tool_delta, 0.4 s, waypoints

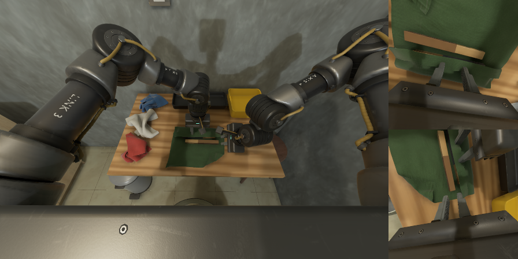R 135 523 306, -25 88 41, 2 -42 91, 20. L 15 569 382, 0 100 1, -100 0 2, 40. Base. Head 0 55. Camera 602, 0 82 57, 100 0 0

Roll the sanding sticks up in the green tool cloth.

R500500501 L500500505500501499491 B500500500 E503499
